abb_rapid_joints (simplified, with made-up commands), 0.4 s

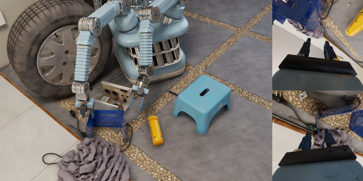R joints 35 61 -10 65 -10 41 -9, 516 -558 174, 1 0 -100, 39 92 0, 46. L joints -56 98 -32 69 -9 -24 52, 583 -299 201, 60 -56 -58, 48 83 -30, 46. Torso joints 116. Camera 1573 -551 1356, -68 19 -71, 32 95 -6
T_ROB_R: MoveAbsJ [35.0,61.5,-10.3,65.3,-10.0,40.5,-9.1], v10, fine, tool0;
T_ROB_R: g_MoveTo 46.0;
T_ROB_L: MoveAbsJ [-56.0,98.3,-31.6,68.8,-9.1,-24.1,51.9], v10, fine, tool0;
T_ROB_L: g_MoveTo 45.9;
Set_torso [115.7];

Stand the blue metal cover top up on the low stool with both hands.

T_ROB_R: MoveAbsJ [36.3,67.1,-10.1,61.3,-9.8,38.6,-9.3], v150, fine, tool0;
